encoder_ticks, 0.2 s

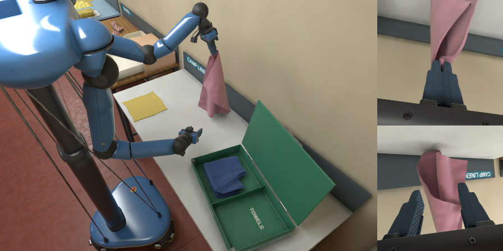R joints 21 -19 102 66 -55 -86, 460 -184 182, 76 50 -41, -57 82 -6, 50. L joints -22 56 74 -1 -112 17, 694 -24 500, 31 -10 -95, 8 99 -8, 3. Torso joints 843. Base. Camera -39 -937 1111, 37 61 -70, 83 -55 -4
2288,1828,3205,2796,1427,1071,50,1800,2685,2894,2032,777,2245,3,843,0,0,2048

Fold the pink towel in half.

2280,1823,3194,2821,1454,1063,50,1801,2700,2867,2037,775,2295,0,843,0,0,2048
